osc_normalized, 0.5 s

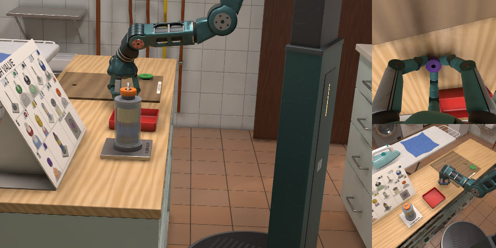R 465 145 16, 0 0 -100, -97 25 0, 25, tips 0 -22 152, 18 10 153, -18 10 153. Base. Camera -610 1795 618, 43 -84 -32, -88 -46 4

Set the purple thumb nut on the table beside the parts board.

[0.001, -0.003, -0.002, 0.000, -0.003, 0.007, 0.58, 0.000, -0.094, 0.032, 0.134, 0.066, 0.064, -0.137, 0.066, 0.063, 0.000, 0.000, 0.000]
